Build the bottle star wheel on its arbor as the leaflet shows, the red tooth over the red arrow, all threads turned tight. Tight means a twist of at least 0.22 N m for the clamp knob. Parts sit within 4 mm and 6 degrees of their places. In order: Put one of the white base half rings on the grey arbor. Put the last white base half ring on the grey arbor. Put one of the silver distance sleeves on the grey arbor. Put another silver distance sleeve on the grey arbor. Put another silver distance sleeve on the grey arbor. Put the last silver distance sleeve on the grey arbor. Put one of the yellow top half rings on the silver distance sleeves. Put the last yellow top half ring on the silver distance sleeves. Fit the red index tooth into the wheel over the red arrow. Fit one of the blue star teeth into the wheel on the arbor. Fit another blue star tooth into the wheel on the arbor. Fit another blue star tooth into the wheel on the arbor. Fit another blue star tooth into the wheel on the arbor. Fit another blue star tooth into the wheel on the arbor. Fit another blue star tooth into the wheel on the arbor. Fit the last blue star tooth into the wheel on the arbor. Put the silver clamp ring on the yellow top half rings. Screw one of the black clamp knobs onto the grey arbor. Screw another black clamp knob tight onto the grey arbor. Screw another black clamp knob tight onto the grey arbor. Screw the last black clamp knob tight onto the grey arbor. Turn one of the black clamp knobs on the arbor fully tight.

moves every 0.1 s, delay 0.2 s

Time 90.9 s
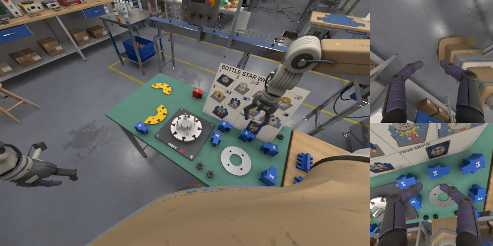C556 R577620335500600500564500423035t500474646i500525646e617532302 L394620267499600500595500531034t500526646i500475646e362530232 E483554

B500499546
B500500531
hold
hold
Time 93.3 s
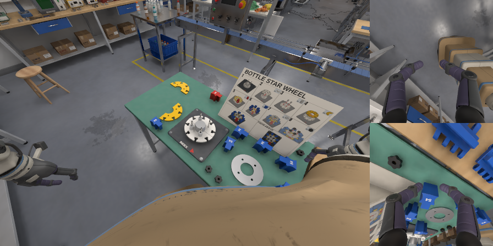C556 R639641293485599504472500404035t500474646i500525646e638542246 L393620268500600500595500531034t500526646i500475646e362531231 E483554

R531500551501519502500
R530498549501519501500
R529497546502519501500
R523497537502515500500
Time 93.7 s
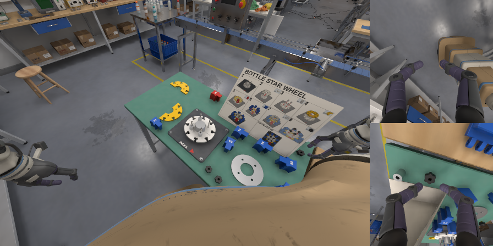C556 R650642312482598509449499414035t500474646i500525646e637543263 L393620267500600500595500531034t500526646i500475646e362531230 E483554

R515498525501510500500
R507499512
R501499503501501499500
hold
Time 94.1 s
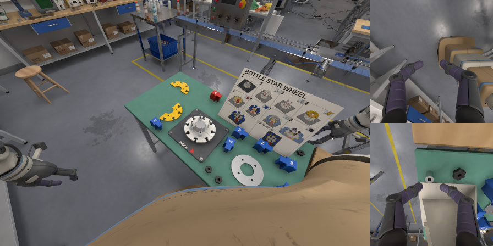C556 R659641326483598514433499426035t500474646i500525646e631544282 L393620267500600500595500531034t500526646i500475646e362531230 E483554

hold
hold
hold
R498498499
hold
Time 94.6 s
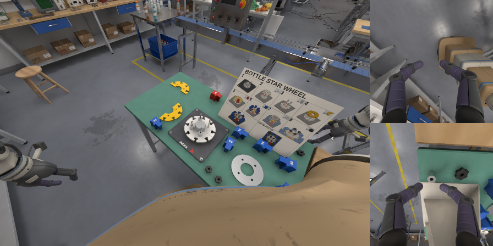C556 R659642327484598514433500426035t500474646i500525646e631545283 L393620267499600500595500531034t500526646i500475646e362531230 E483554

R498498499
hold
hold
hold
